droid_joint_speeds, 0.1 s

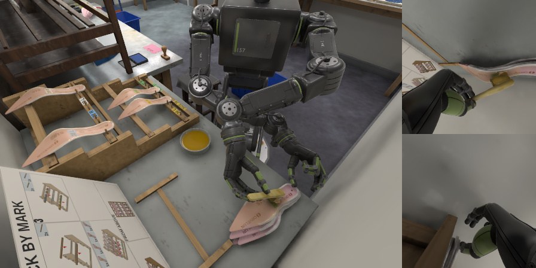R joints 62 -6 -93 72 -22 -43 16, 573 218 831, 96 -2 -27, 4 100 9, 40, tips 15 19 125, 24 74 125, 7 74 125, -10 40 66, -22 39 60. L joints 89 0 -102 62 -146 82 148, 674 76 921, 59 80 -7, -51 44 74, 3, tips 14 -38 125, 21 -55 123, 3 -57 124, -13 -57 121, -28 -65 110. Torso joints 328. Base. Camera 924 -16 1387, -65 -16 -75, -23 97 -1

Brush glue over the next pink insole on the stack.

[0.00, 0.01, 0.00, 0.01, 0.00, 0.00, 0.00, 0.58, 0.000, 0.000, 0.000, 0.000, 0.000, 0.000, 0.000, 0.000, 0.000, 0.000, 0.000, 0.000, 0.000, 0.000, 0.000, 0.14, 0.15, 0.06, 0.32, 0.06, 0.18, 0.00, 1.00, 0.000, 0.000, 0.000, 0.000, 0.000, 0.000, 0.000, 0.000, 0.000, 0.000, 0.000, 0.000, 0.000, 0.000, 0.000, 0.000, 0.000, 0.000, 0.00]
